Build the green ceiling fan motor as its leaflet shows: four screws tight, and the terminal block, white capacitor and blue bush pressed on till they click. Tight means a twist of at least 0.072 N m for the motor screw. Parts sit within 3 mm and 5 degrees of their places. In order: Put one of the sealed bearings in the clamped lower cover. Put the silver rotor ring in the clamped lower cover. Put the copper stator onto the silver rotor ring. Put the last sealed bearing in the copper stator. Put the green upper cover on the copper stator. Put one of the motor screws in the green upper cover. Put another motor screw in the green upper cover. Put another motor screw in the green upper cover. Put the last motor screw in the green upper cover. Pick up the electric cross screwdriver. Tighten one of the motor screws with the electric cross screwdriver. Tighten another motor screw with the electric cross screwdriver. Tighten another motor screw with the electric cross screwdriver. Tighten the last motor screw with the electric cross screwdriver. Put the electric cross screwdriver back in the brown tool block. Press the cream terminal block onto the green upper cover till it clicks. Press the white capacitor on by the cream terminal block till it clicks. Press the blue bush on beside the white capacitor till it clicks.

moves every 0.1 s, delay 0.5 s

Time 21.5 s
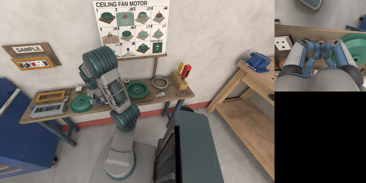C548 R428663377499600503413498549003t500488651i509500649m500511650r491500649e469553335 E422548

Rt500499501i501500502m500501501r498500501
R497500499499500500500t500488501i513500502m500513502r486500502
R488499496497500499500t500485500i516500501m500516501r483500501
R478500493495499499500t500487500i514500500
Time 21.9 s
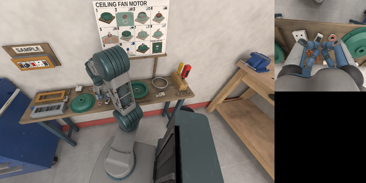C548 R438655381497599512414492550017t500482657i517500656m500518657r484500656e479550329 E422548

R472503492493499499500
R474508493494499499500
R483515495496499499500
R492520497498500500500m500501500
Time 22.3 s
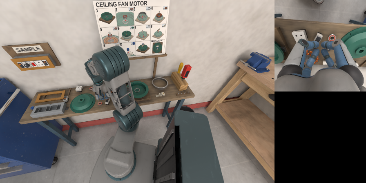C548 R438656381498599511414492550020t500480658i519500657m500519657r481500657e478550329 E422548

R498521499
R500519500
R500517500
R500514500
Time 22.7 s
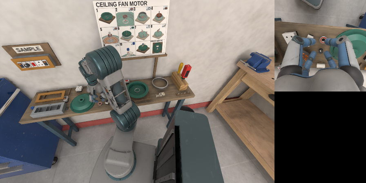C548 R428657378499600503413498549046t500467658i532500657m500532658r467500657e470552333 E422548

R500511500
R500508500
hold
R500501500
